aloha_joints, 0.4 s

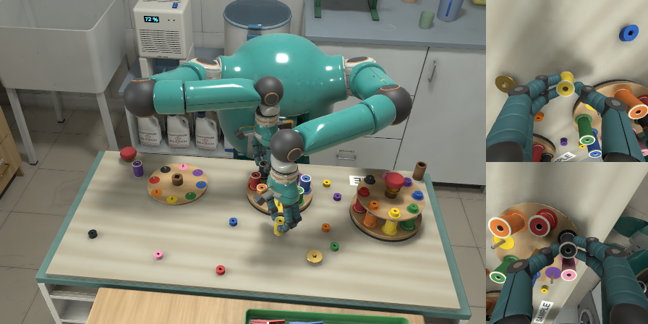R joints 133 58 -73 126 -66 89 81, 353 -64 69, -1 0 -100, -96 -29 1, 18, tips 0 -18 145, 12 17 146, -12 18 146. L joints 137 34 -89 73 -68 87 -80, 543 -38 52, 0 -1 -100, -83 -55 0, 17, tips 0 17 144, 12 -17 146, -12 -17 146. Torso joints 357. Base. Camera 1326 -158 920, -76 3 -65, 3 100 1
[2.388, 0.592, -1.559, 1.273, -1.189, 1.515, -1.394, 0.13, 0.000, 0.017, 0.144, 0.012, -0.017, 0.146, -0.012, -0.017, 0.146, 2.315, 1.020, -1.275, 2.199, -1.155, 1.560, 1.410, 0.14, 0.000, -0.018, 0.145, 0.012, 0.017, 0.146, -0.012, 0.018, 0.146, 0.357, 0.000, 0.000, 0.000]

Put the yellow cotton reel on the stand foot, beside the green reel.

[2.397, 0.598, -1.553, 1.279, -1.184, 1.524, -1.394, 0.02, 0.000, 0.006, 0.141, 0.012, -0.007, 0.143, -0.012, -0.008, 0.143, 2.317, 1.020, -1.271, 2.198, -1.152, 1.563, 1.404, 0.21, 0.000, -0.023, 0.145, 0.012, 0.021, 0.146, -0.012, 0.023, 0.146, 0.357, 0.000, 0.000, 0.000]
